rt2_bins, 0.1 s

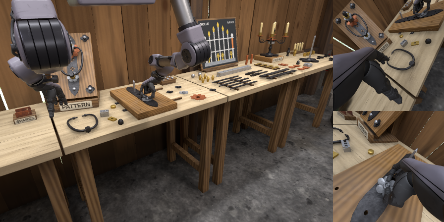R 278 -238 867, -13 22 -97, 95 32 -5, 9, tips 15 29 109, 22 60 110, 5 45 62, -12 43 55, -28 40 51. L 160 220 973, 0 0 -100, -88 48 0, 96, tips 15 12 123, 26 -105 124, 5 -106 125, -16 -106 122, -40 -102 103. Base. Camera -742 254 1323, 77 -47 -43, -53 -85 -3

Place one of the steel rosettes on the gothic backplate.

0 128 128 128 128 128 128 255 127 124 130 128 132 130 128 128 128 128 128 128 128 128 128 128 128 128 128 128 128 0 128 128 128 128 128 128 128 128 128 128 128 128 128 128 128 128 128 128
